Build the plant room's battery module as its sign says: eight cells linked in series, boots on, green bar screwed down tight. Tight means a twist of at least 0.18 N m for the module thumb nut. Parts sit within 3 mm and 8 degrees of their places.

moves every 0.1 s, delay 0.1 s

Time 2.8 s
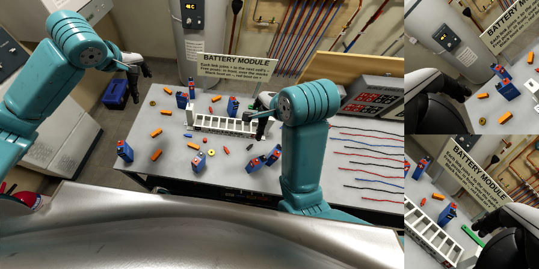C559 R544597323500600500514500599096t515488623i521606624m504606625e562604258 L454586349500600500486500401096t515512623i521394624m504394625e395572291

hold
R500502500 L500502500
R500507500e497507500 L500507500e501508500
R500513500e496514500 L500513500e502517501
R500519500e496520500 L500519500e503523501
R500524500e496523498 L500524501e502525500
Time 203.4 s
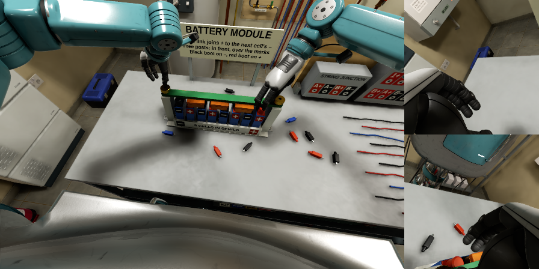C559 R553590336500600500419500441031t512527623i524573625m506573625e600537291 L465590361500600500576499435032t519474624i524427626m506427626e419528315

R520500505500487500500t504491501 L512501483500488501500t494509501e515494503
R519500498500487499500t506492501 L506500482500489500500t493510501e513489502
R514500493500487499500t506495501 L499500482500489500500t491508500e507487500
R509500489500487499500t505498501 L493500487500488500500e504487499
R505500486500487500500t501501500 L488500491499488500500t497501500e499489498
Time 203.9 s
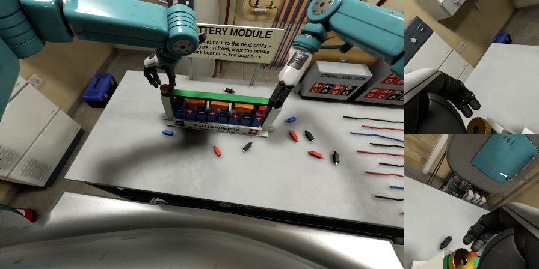C559 R562590338500600499438499422041t516517624i524573625m506573625e595536294 L469590353500600500589500455040t515482625i524427626m506427626e426524317

R501501483500486500500t499503500 L483500494499488500500t501498500e495493498
R497500482500486500500t498505499 L480500496500488500500t503496500e491494497
R493500482500486500500t498507499 L478500501500488500500t503494500e492493497
R490500484500486500500t496509499 L479500507500487500500t504492500e496494498
R483500492500486500500t494509499 L488500517500487500500t505492500
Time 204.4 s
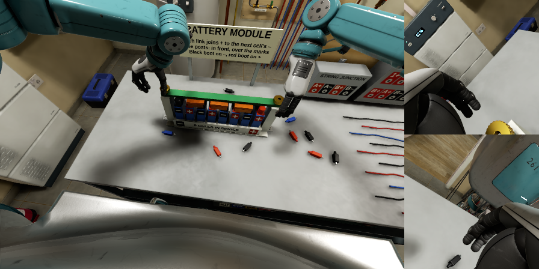C559 R563590329500600500459500409043t520515625i524573625m506573625e599536292 L461590350500600500597500476043t511485625i524427626m506427626e423519315

R479500504500486500500t494506500 L501501523500488500500t505494500
R484501517499487500500t497501500 L514501520500488500500t502499500
R493501524499487500500t500498500e463495515 L523500512500488500500t500502500
R505500524500487500500t502497500e467491513 L525499499500488501500t499503500e532501503
R514498521501488500500e475493509 L523499489500489501500e525495502
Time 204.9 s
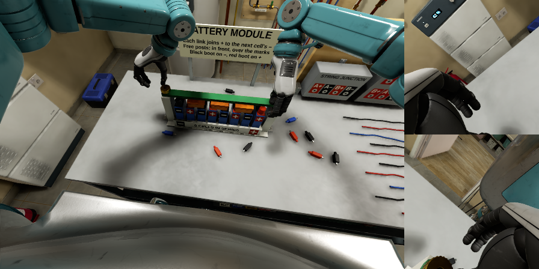C559 R556591333500600499483499401035t513523624i524573625m506573625e587535297 L463590358500600499600500499036t516477625i524427626m506427626e433522317

R517498513501490500500e487496504 L516499485501491500500e514494501
R516499506501492500500e497495501 L509499486501494500500e506493500
R510500502t500499500 L503500491500497500500e502495499
L501500496
hold
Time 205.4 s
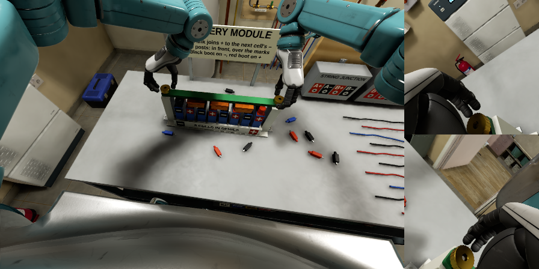C559 R563590339500600500499500400037t515521624i524573625m506573625e581532299 L471590353500600500599500513038t516480625i524427626m506427626e441519318

hold
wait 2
Rt500504500i500496500m500495500 L500501500t499494500i500505500m500506500
R500501500
Ri500496500 Lt500494500i500505500m500506500
Rt500503500i500496500m500495500 Lt500498500i500506500m500506500
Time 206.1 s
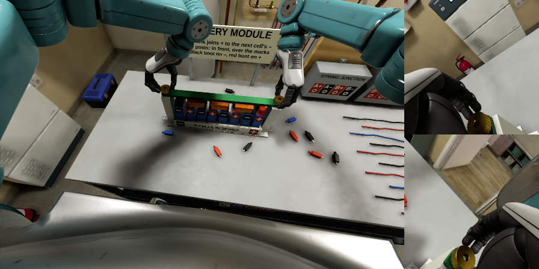C559 R563590339500600500499500400031t515523624i524570625m506569625e581532299 L471590352500600500599500513029t515475625i524431626m506432626e441520317

Rt500503500i500496500m500496500 Lt500500499i500505500m500506500
Rt500503500i500496500m500495500 Li500506500m500501500
Rt500498500i500495500m501500500 Lt500495499i500501499m500502498
R500500501499502500500t500502500i500499500m500499500 L501500501500501500500t501490499i500502499m500503498
R500500501500512500500t500507499i499498499m500497499 L501500500500508500500
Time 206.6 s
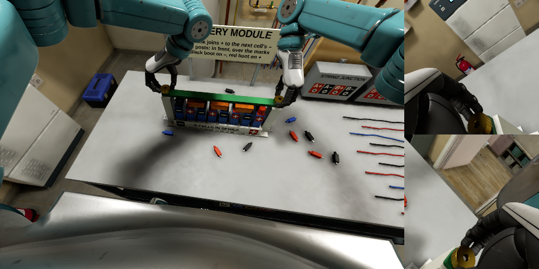C559 R563590339500600500499500400027t515524624i524565626m507566626e581533299 L471590352500600500599500513026t515475624i524435626m506434626e441520318

R500500501500526500500i499498499 L500500500500517500500t501493499
R500501500500539500500t501507499i499495499m500495498 L500500501500526500500
R500501500500548500500m500494498e536502486 L500500501500532500500t500495499
R500500500500552500500 L500500500500535500500t500494499e482488495
R500500501500553500500i499497499e548498474 L500500500500535500500m500504499
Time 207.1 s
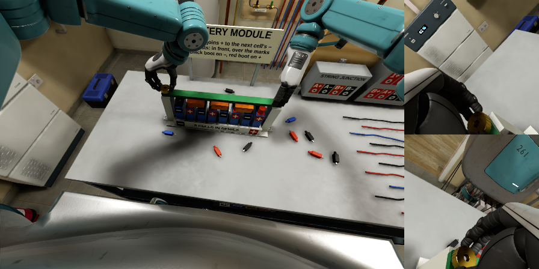C559 R563590339501600500441500419024t514526624i524565625m507566625e590534296 L471590352500600500596500472025t515474625i524434626m506434626e436516317

R500500501500552500500 L500500501500535500500t500492498i499504499
R500500501501551500500e543495469 L499500501500535499500m500505499
R500500501501548501500t505507499 L500500501500535499500
R500500501501545501500e531492471 L500500501500534500500
R501500502500540501500 L500500500500534500500e474495490
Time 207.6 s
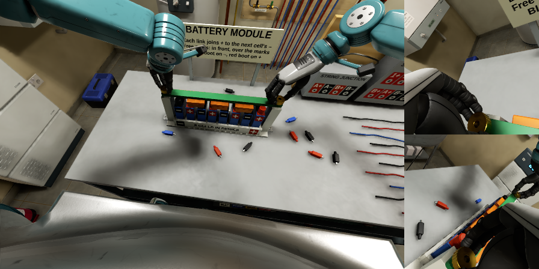C559 R563590339501600500400501497024t512526624i524565625m507566625e613532281 L471590352500600500559500419025t515474625i524435625m506435626e423512313

R501500500500537500500 L500500500500534500500
R500500498500534500500t508507499m499497499 L499500500500533500500
R500500498500530500500e509484485 L499500500500531500500e468513489
R500500499500524500500 L500500500500525500500
R500500499500517500500 L499500500500518500500
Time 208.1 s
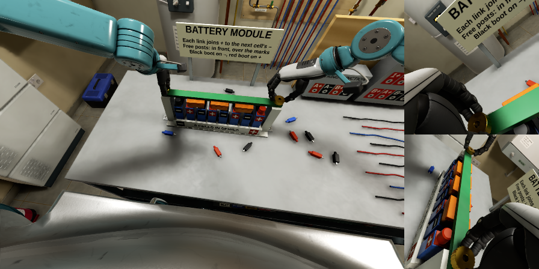C559 R563590339500600499417500555022t507527624i524565625m506565625e621526270 L471590352500600500504500400025t515475625i524435625m506435626e408513308

R500500498500509500500 L499500500500510500500
Ri499495499
R498500497500501499500
hold
hold
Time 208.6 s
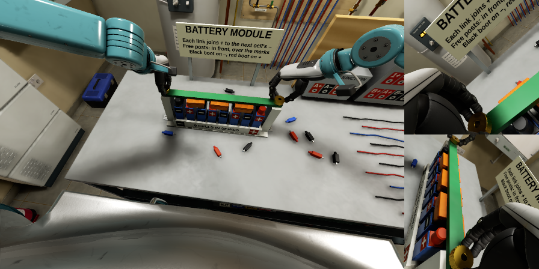C559 R563590340499600500424499565021t507528623i524565625m506563625e622523269 L471590352500600500491500400025t516475625i524435625m506435626e403514305

R499500497499505499500t513507498i499494498 L499500500500507500500t499488497i500504499m500504498
R499501497499512499500t516515496i498490497m500495498 L499500500500515500500t500481495i499507498m500507497
R498501496500517499500t517521493i498487496m500492497 L499500500500521499500t501474492i499510497m499510496
R498500496500521499500e500492498 L500500500500525499500e484509491
R497500497499523499500t519520494i498487496 L499499500500526500500i498511497m499510496
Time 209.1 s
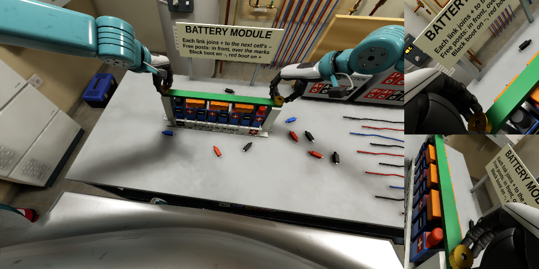C559 R563590340500600501437499578017t506530622i524564625m506562624e622521268 L471590352500600500469500405023t516474624i524435625m506436625e400515303

R497500497499524499500t521520494m499492497 L499499500500524500500
R497500497499525499500 L499499500500523500500e492504495
R498500497500526499500i497488496 L500499500500522499500t499475492e493510497
R498500498500523499500 L500500500500517499500
R498500498500517499500 L500500500501512500500
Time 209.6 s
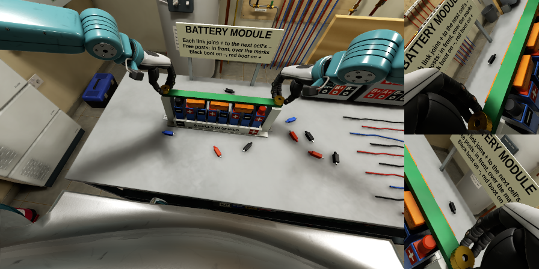C559 R563590339500600500475500597017t504531622i525563625m506563625e621519269 L471590352500600499433500426023t518473625i523435625m505437625e394519300

R498500499500510499500 L500500500501507500500
Rm500489496 Lt496476492i499512496m501509496
hold
hold
L500499500500506500500
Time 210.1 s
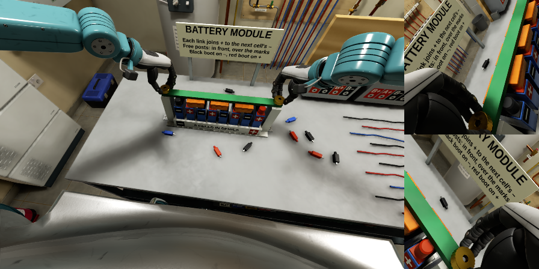C559 R563590339500600500485500599017t503531622i525562625m506563625e620519270 L470590352500600500427500431023t518473625i524435625m506437625e394520300

L500499500500513500500
L500500500500518500500
L500500499500521500500t494476492
L500500499500524500500
L500500499500525500500
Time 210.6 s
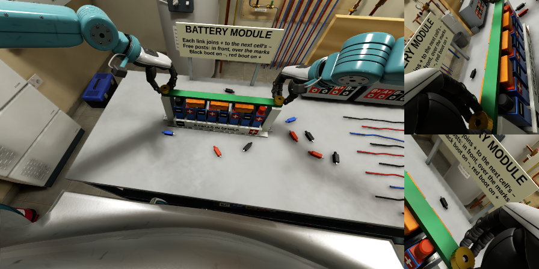C559 R563590339500600500485500599017t503531622i525562625m506563625e620519270 L470590352500600500414500449023t519473625i524434625m506437625e393522300

L500499500500526500500
Rm499489495 L500500499500525500500t490476492
L500500499500522499500
R499500498 L500499499500517500500t487477492
L500499499500510500500
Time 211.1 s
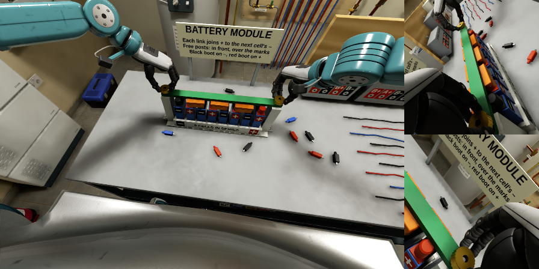C559 R563590339500600500485500599017t502531622i525562625m506563625e620519270 L471590352500600500400500492021t523472624i524435625m506437625e396529304

Lt485477492m500508497
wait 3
R499500499t514516496i498491497m499491496 L499499500t494484495i499509498m501506498
R500499500500501500500t507505500i499497499m500497499 L499499501500500500500t496494498i500503499m500502499
Rt500499500i500501500m500501500 Lt500501500i500499500m500499500
Rt502498500i500502500m500501500 L500498500t498502500
